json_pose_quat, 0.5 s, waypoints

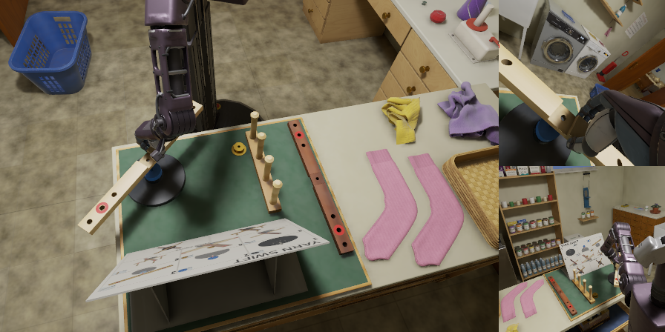R -15 -602 971, -1 0 -100, -95 30 1, 30, tips 12 14 104, 17 57 105, 3 57 105, -10 56 102, -24 53 92. Base. Camera 292 -1010 1678, -6 51 -86, 98 19 4
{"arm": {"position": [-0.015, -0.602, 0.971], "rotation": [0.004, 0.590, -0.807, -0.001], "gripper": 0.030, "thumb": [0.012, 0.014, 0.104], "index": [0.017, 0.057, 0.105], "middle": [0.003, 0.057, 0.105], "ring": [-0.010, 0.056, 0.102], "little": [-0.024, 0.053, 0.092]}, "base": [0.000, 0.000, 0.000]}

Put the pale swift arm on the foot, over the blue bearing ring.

{"arm": {"position": [-0.018, -0.601, 0.949], "rotation": [0.008, 0.592, -0.806, -0.003], "gripper": 0.016, "thumb": [0.013, 0.043, 0.095], "index": [0.017, 0.041, 0.100], "middle": [0.004, 0.050, 0.102], "ring": [-0.010, 0.051, 0.101], "little": [-0.023, 0.053, 0.092]}, "base": [0.001, 0.000, 0.000]}
